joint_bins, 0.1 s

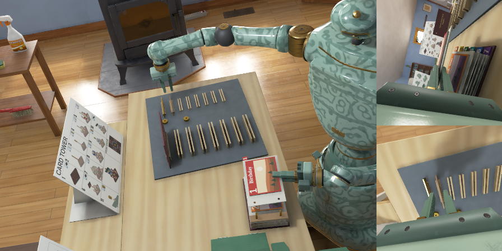R joints 100 68 -94 39 126 -105 -55, 472 -687 98, -1 0 -100, -86 51 1, 21. L joints 13 3 -15 115 73 -54 59, 516 12 100, 61 -79 -7, -8 3 -100, 6. Torso joints 248. Base. Camera 1203 674 1257, -37 -64 -67, -77 62 -16

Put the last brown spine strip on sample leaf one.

128 129 128 129 128 128 128 50 128 128 128 128 128 128 128 0 128 128 128 128
